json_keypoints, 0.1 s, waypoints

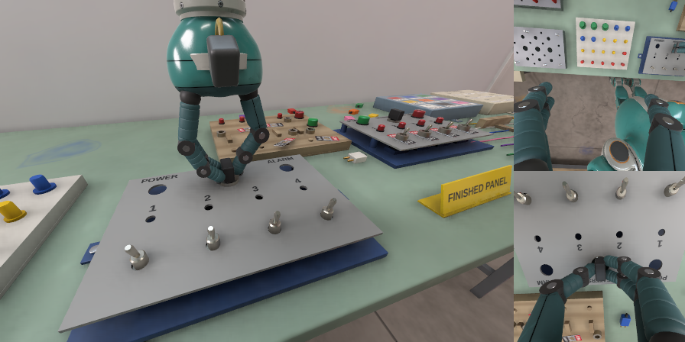R 398 -53 57, -3 0 -100, 1 100 0, 9, tips 0 -12 145, 12 14 146, -12 14 146. L 306 315 391, 0 0 -100, 0 -100 0, 126, tips 0 75 145, 12 -74 147, -12 -74 147. Base. Head -18 33. Camera 192 -27 181, 80 -26 -55, -30 -95 0
{"right": {"points": [401.9, -53.4, 177.3, 397.7, -67.6, 57.3, 398.0, -39.1, 57.3], "thumb": [0.0, -11.8, 145.3], "index": [11.5, 13.8, 146.1], "middle": [-11.5, 13.7, 146.0]}, "left": {"points": [305.4, 314.7, 511.0, 305.8, 241.9, 391.0, 306.0, 388.0, 391.1], "thumb": [0.0, 75.1, 145.4], "index": [11.5, -74.1, 146.5], "middle": [-11.5, -74.1, 146.5]}, "base": [0.0, 0.0, 0.000], "head": [-0.309, 0.577]}

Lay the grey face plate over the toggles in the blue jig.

{"right": {"points": [404.2, -54.0, 176.9, 398.3, -63.8, 57.0, 398.6, -43.8, 57.0], "thumb": [0.0, -12.1, 145.1], "index": [11.5, 14.4, 145.7], "middle": [-11.5, 14.3, 145.8]}, "left": {"points": [305.2, 314.3, 511.9, 305.2, 241.3, 391.9, 305.3, 387.4, 391.9]}, "base": [0.1, -0.1, 0.000], "head": [-0.309, 0.574]}
